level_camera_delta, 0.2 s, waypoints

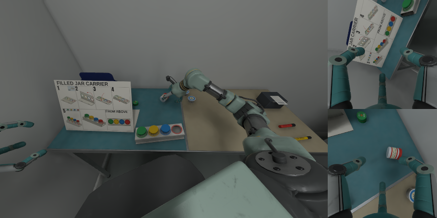R 41 456 559, -44 79 42, 79 12 60, 85, tips 0 -51 147, 44 25 147, -44 26 147. L -421 317 163, 23 57 79, 75 41 -52, 90, tips 0 53 147, 46 -27 146, -46 -27 147. Base. Head -24 46. Camera 583, 0 72 69, 100 0 0

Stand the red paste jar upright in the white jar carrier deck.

R497511554481538497501t500500500i500500500m500500500 L500500500t500500500i500500500m501500500 B500500500
